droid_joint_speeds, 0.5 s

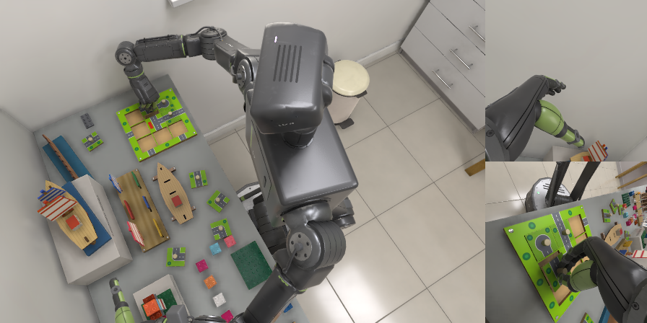R joints 18 59 -14 75 85 -94 -141, 400 -478 58, 37 -4 -93, -59 76 -27, 8, tips 15 34 125, 23 57 126, 6 56 126, -10 42 59, -21 41 53. L joints 40 28 13 133 45 -85 75, 486 230 511, 59 -76 -28, -81 -53 -26, 96, tips 15 12 123, 21 -106 124, 4 -106 125, -13 -107 122, -28 -104 102. Torso joints 465. Base. Camera 217 274 1136, -10 -37 -93, -97 25 0

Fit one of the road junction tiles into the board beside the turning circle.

[-0.10, -0.02, 0.06, -0.06, 0.08, 0.06, -0.13, 1.00, -0.003, -0.002, 0.000, 0.000, 0.000, 0.000, 0.000, 0.000, 0.000, 0.000, 0.000, 0.000, 0.000, 0.000, 0.000, 0.00, 0.00, 0.00, 0.00, 0.00, 0.00, 0.00, 0.00, 0.000, 0.000, 0.000, 0.000, 0.000, 0.000, 0.000, 0.000, 0.000, 0.000, 0.000, 0.000, 0.000, 0.000, 0.000, 0.000, 0.000, 0.000, 0.000]
